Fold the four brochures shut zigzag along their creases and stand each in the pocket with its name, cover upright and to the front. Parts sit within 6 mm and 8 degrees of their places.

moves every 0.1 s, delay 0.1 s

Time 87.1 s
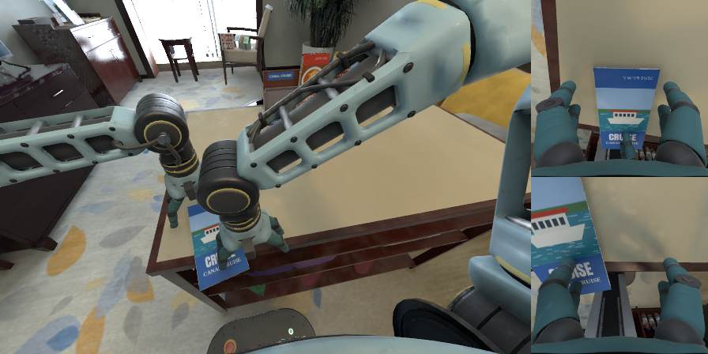C547 R494593284507600502597493523112t519434631i519566631m481566631r481435631e555497284 L463590306500600500592500540111t518566631i519434631m481434631r481566631e396536270

hold
hold
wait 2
R501501499r500499500 L502499500
hold
hold
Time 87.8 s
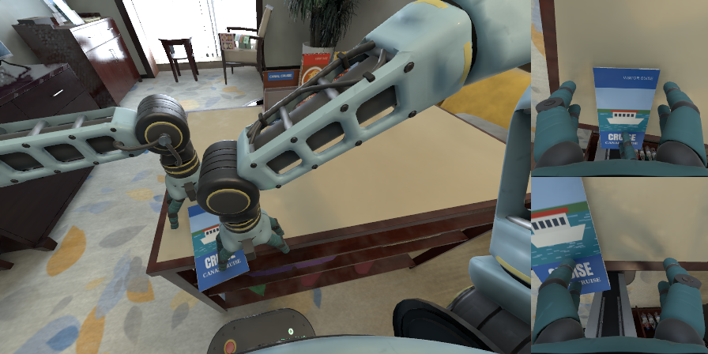C547 R494593283507600502597493524112t519434631i519566631m481566631r481434631e555497284 L463590306500600500592500540111t518566631i519434631m481434631r481566631e396536270

R501501499500500500500
Rt499501501
Rr500499499
R501500500
R501500498503500500500e495493489 L502501500
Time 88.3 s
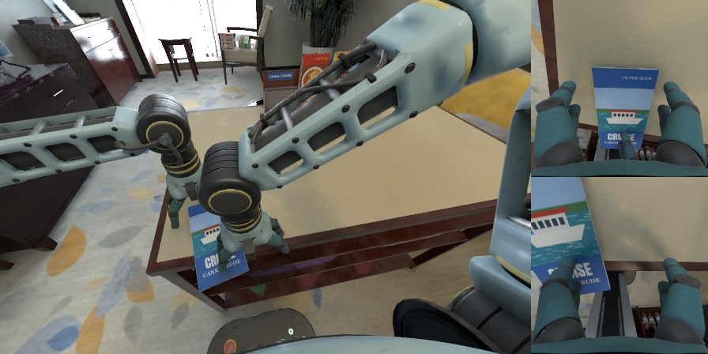C547 R494593283506600502597494523112t518434631i519566631m481566631r481434631e555497284 L464590306500600500592500540111t518566631i519434631m481434631r481566631e397536270

R501500497509500501500e488481468 L505504501501501499500
R501500495513500502500e482474451 L506507502502502498500
R501501495513500502500t500501500e481476447 L505507501502503498500
R501501497510500502500e485483457 L503506500502502498500
R501501499506500501500 L501504500
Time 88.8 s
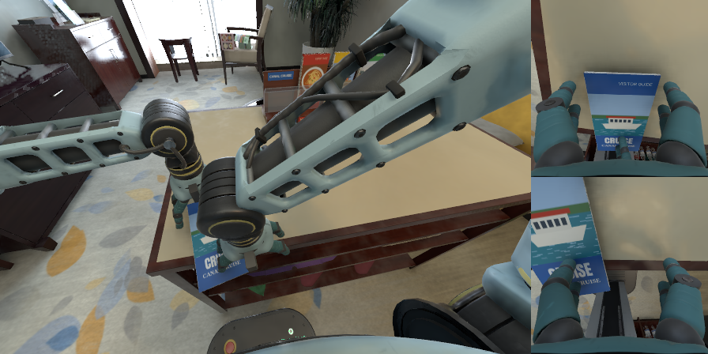C547 R494593283504599514597493522112t518434631i519566631m481566631r481433631e551490271 L465592307502600501592498538111t518566631i519434631m481434631r481566631e397537271

hold
R501500500502500500500r500501500
Rr500501501
Rt501500500
hold
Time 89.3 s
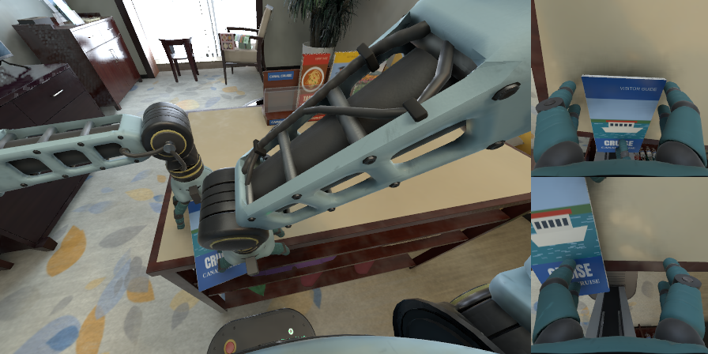C547 R494593283503598519597493522112t518434631i519566631m481566631r481433630e549488264 L465593307503600502593497538111t518566631i519434631m481434631r481566631e396537271

hold
hold
Rr500502501 L501501500t500488500i500513500m500513500r500488500
L500502500
Lt500489500i500512500m500512500r500489500
L500502500t500504500i500511500m500511500r500489500
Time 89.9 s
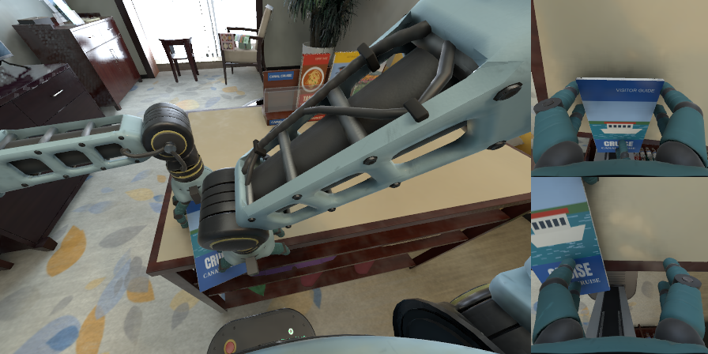C547 R494593283503598519597493522112t519434631i519566631m481566631r481434631e549488264 L465593308503600502593497538096t519557631i519444631m481444631r481557631e396537271

Rr500502500 Lt500497501i500504501m500504501r500496501
L500500500t500490501i500511502m500512502r500488502
Rt499501500 L500499501t500482501i500518502m500518502r500479503
R503499500 L500497501501501501500t500484501i500522502m500522502r500477502
R510490502499500500500 L500490501505501502500i500523502
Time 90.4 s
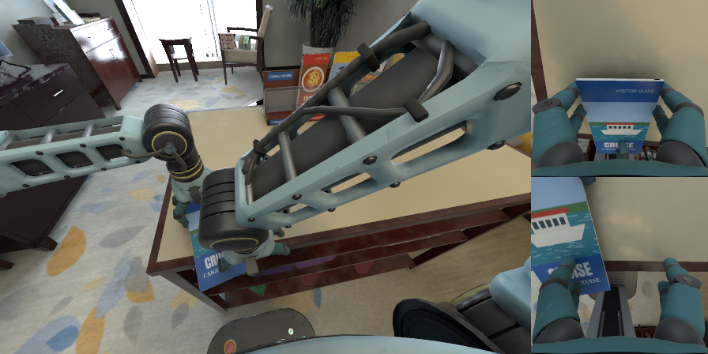C547 R494593283503598519597493522112t519434631i519566631m481566631r481434631e549488264 L465594308503600502593497538093t519554631i519445631m481445631r481555631e396538271

R520479506497500500500e539503515 L501479501509501503500m500523502r500479502
R530469513496501500500t500499500r500500501e562511528 L501466505514501504500
R539465521496501500500r500499500e575521534 L501455510518502506500
R545467528496501500500e579529532 L499449516520502507500
R548470532496501501500e577538528 L498447522522502507500
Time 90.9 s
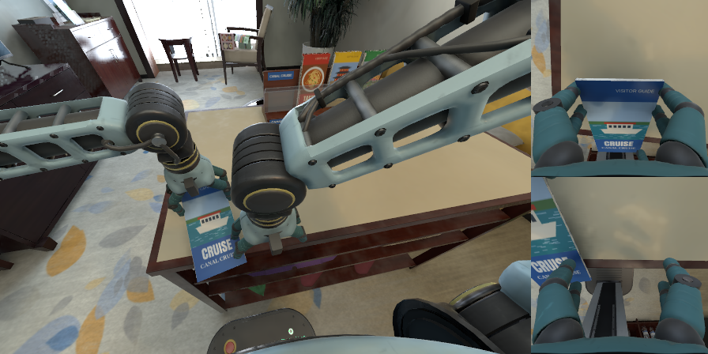C547 R502585286503599515597494522112t518434631i519566631m481566631r481435631e566490271 L465584310499599516593495536092t519554631i519446631m481445631r481555632e397533269

R549475535496502500500e571543522 L497447528522502507500
R550479536496502500500e564547517 L496447533522502507500
R551484538496502500500e555546509 L495448537521502507500
R552488538495501500500e548547505 L494450540521502507500
R553494537495502500500e541545500 L493453543521502507500
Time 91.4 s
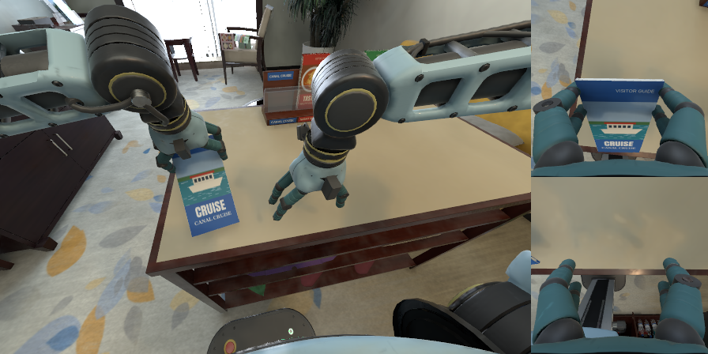C547 R524574301500600508598498521112t518434631i519566631m481566631r481434631e595508279 L463561324490588547595494531092t519554631i519446631m481445631r481555632e399523266

R553499534495502500500 L493454545521501506500
R547505527496502499500 L492457548520501506500
R539508519496501499500e522532496 L492459549520501506500
R525508510 L491461551520502507500
L491463552521502507500
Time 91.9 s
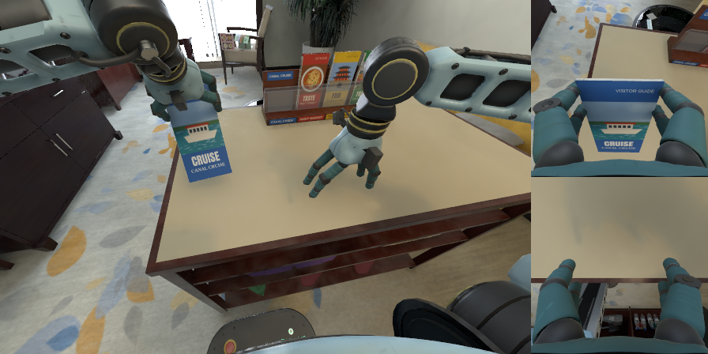C547 R543575313499600500598501519112t518434631i519566631m481566631r481434631e610524277 L460542344484570569596495527092t519554631i519446631m481445631r481555632e404518267

L490465554521502507500
L489467555521502506500
L489470556522502506500
L490473557522502506500e514504512
L490477558523502507500e516506514
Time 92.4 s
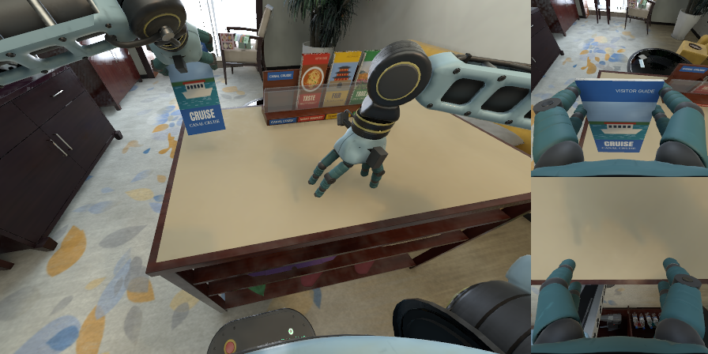C547 R545576314500600500598500519112t518434631i519566631m481566631r481434631e611528277 L456527367481546587597496524092t519554631i519446631m481445631r481555632e409518271

L489480559523503507500
L489484558523503507500
L489489555522502507500
L491494546520502506500
L493499535517502505500
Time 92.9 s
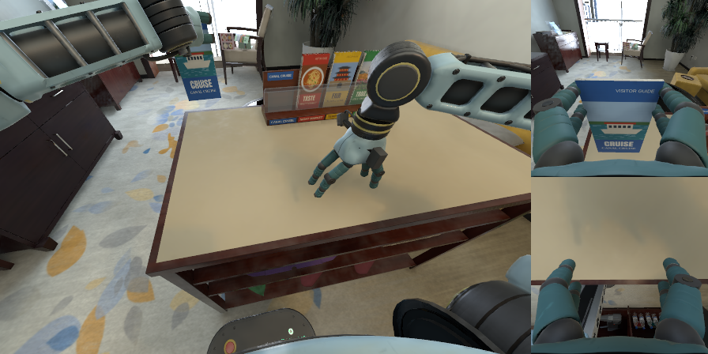C547 R545576314500600500598500519112t518434631i519566631m481566631r481434631e611528277 L452519392480516597598499521092t519554631i519446631m481445631r481555632e417522277

L495501521
L497501510506501502500
hold
hold
hold
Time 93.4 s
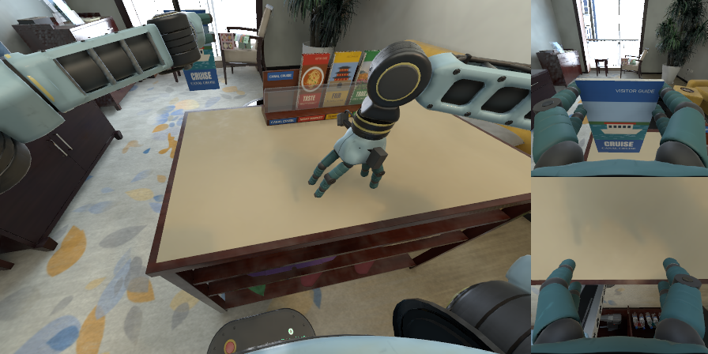C547 R545576314500600500598500519112t518434631i519566631m481566631r481434631e611528277 L451519399481504598598500519092t519554631i519446631m481445631r481555632e421526281

hold
hold
R499499499 L498500498
R498498499
L498500497
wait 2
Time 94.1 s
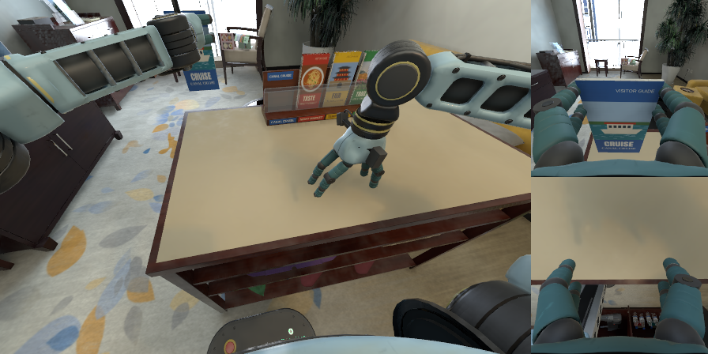C547 R544576314500600500598500519112t518434631i519566631m481566631r481434631e611527277 L451519399481503598598500519092t519554631i519446631m481445631r481555632e420526281

hold
L499499499
B500494500
B500484500
B500471501
B500461501
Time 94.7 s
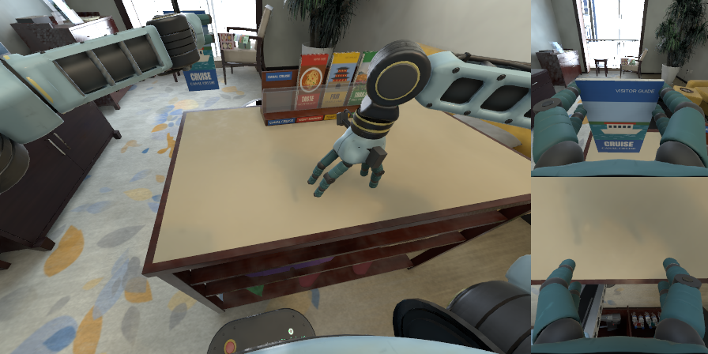C547 R545575314501600500598499519112t518434631i519566631m481566631r481434631e613527278 L451519399481503598598500519092t519554631i519446631m481445631r481555632e421526281

B501451501
B501444501
B501439501
B500437501
B500436501
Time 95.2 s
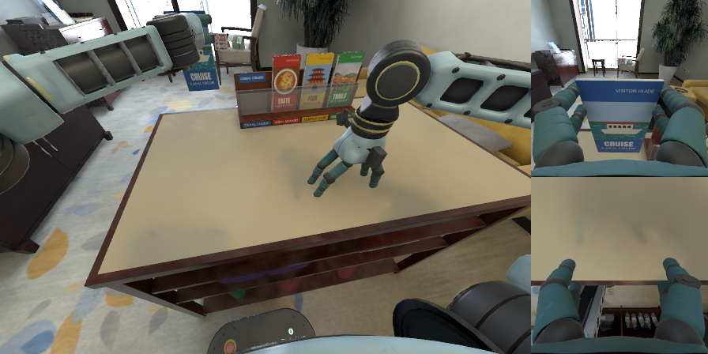C548 R544576314500600500598500519112t518434631i519566631m481566631r481434631e608527277 L451519399481504598598500519092t519554631i519446631m481445631r481555632e417526280

B500438501
B501442501
B501448501
R498499499 B501457501
B500467500
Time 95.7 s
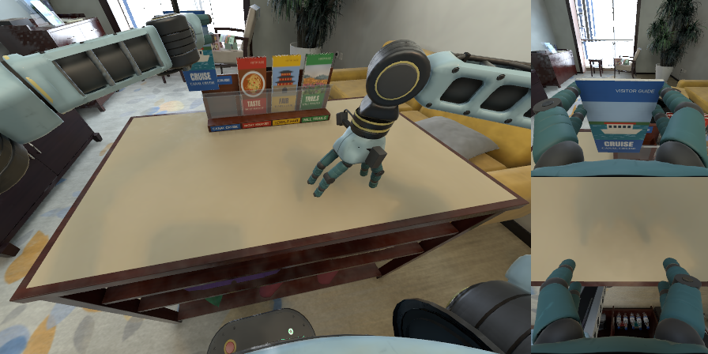C548 R544576314500600500598500519112t518434631i519566631m481566631r481434631e608527277 L450519399481504598598500519092t519554631i519446631m481445631r481555632e417526280

B500479500
B500490500
hold
hold
hold
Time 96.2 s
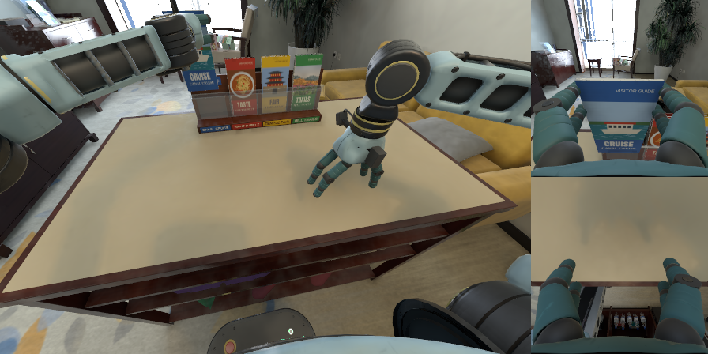C548 R544576314500600500598500519112t518434631i519566631m481566631r481434631e611527277 L450519399481504598598500519092t519554631i519446631m481445631r481555632e420526280

hold
hold
hold
hold
L499499504
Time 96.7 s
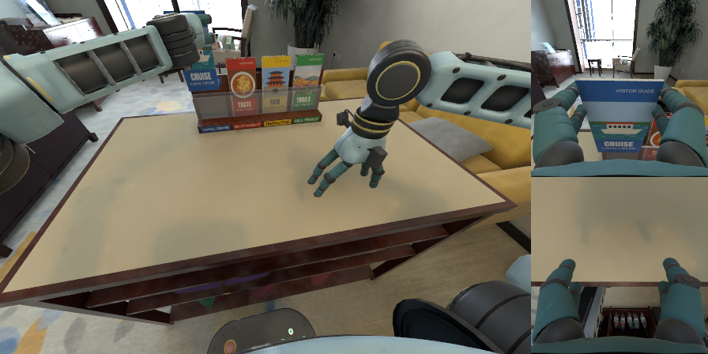C547 R544576314500600500598500519112t518434631i519566631m481566631r481434631e611527277 L451519399481504598598500519092t519554631i519446631m481445631r481555632e420526281

L500498511
L501499518
L501501523
L500504523
L499509520
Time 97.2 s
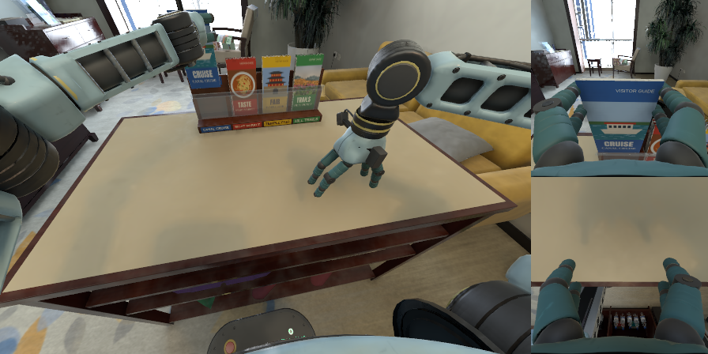C548 R544576314500600500598500519112t518434631i519566631m481566631r481434631e611527277 L451519406481504598598500519092t519554631i519446631m481445631r481555632e426528283

L498518515499500500500
L497528511498500499500
L497539507497500499500
L497546506497500499500
L498550505497500499500
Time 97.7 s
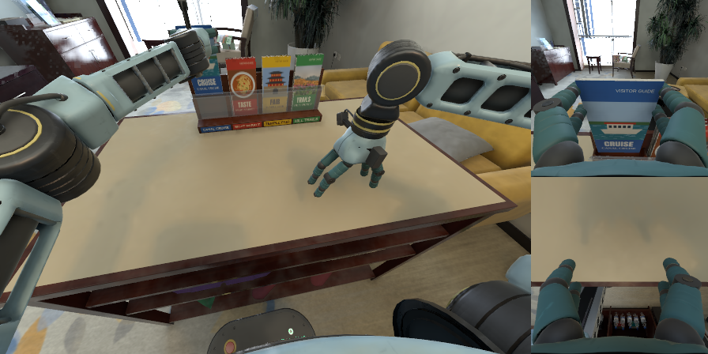C548 R544576314500600500598500519112t518434631i519566631m481566631r481434631e611527277 L450530412481506598598500519092t519554631i519446631m481445631r481555632e433534286

L498550504497500500500
L499543502497500500500
L499533501
L499520499
hold
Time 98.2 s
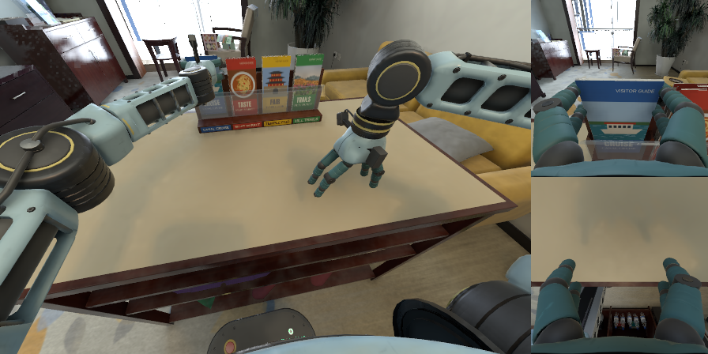C548 R544576314500600500598500519112t518434631i519566631m481566631r481434631e611527277 L450548414481510598598500519092t519554631i519446631m481445631r481555632e433542288

hold
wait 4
L499498498
hold
hold
hold
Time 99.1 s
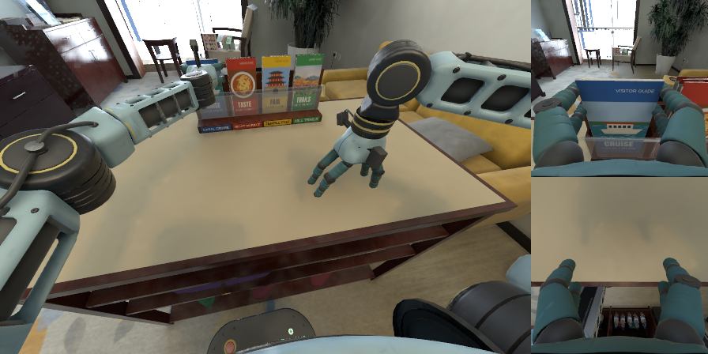C548 R544576314500600500598500519112t518434631i519566631m481566631r481434631e611527277 L450549414481510598598500519092t519554631i519446631m481445631r481555632e433543288

Lt500490502i500517502m500517502r500485502
Lt500497501i500506501m500506501r500495501e504497501
L499499498t500501500i500499500m500499500r500501500
Lt500503500i500497500m500497500r500503500
Lt500504500i500495500m500495500r500505500
Lt500507500i500494500m500493500r500507500
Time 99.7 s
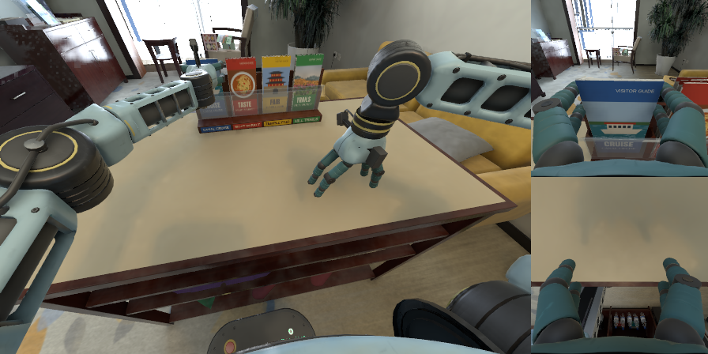C548 R544576314500600500598500519112t518434631i519566631m481566631r481434631e611527277 L450549414481510598598500519097t519557631i519443631m481443631r481557631e433542288

Lt500505500m500496500r500504500
Lt500502500
L500499496
L501498487
L503497474499500499500
L503496458494500498500
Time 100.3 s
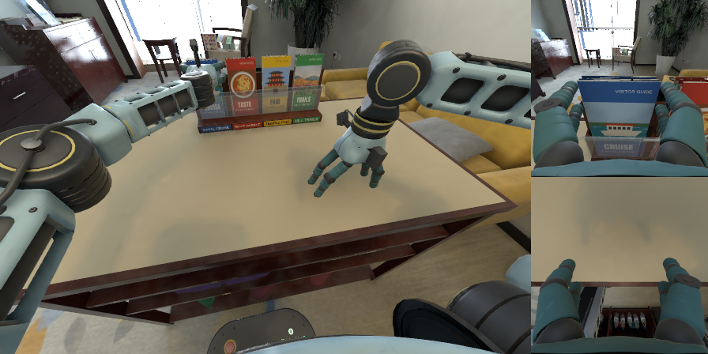C548 R544576314500600500598500519112t518434631i519566631m481566631r481434631e611527277 L450549413481510598598500519108t519562631i519437631m481438631r481562631e432541288

L501496445489500497500
L497496436486500497500
L493497431484500497500
L489497430484500497500
L485498430485500498500
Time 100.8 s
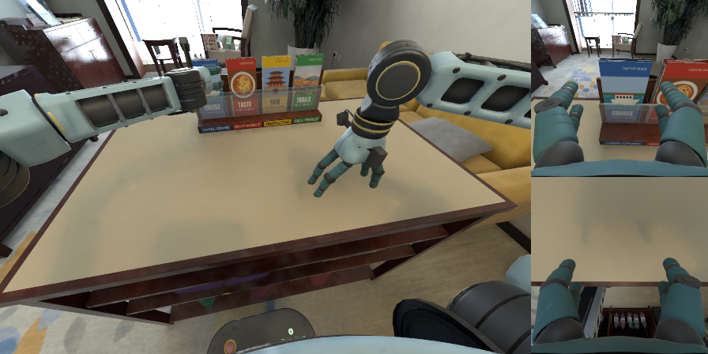C547 R545576314500600500598500519112t518434631i519566631m481566631r481434631e611527277 L450548392482523596598500519108t519562631i519437631m481438631r481562631e413531280

L483498430486500498500e460484463
L481498431486500498500e463487461
L480499431486500497500e465490459
L479500432486500497500
L478502432486500497500
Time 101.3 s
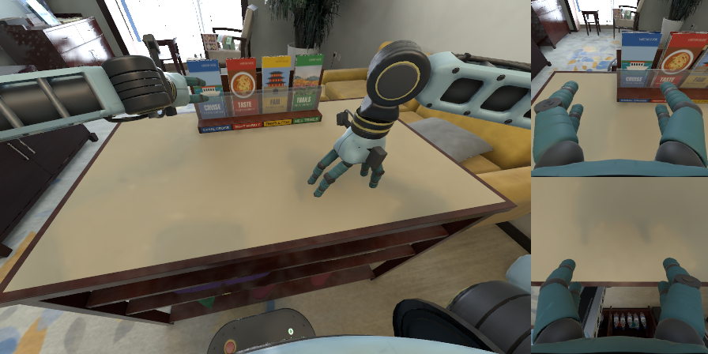C547 R545576314500600500598500519112t518434631i519566631m481566631r481434631e611527277 L444548364483541590598500518108t519562631i519437631m481438631r481562631e396525264

L477503432486500498500
L476505433486500498500
L476506433485500498500
L476509434485500497500
L475513435483500497500
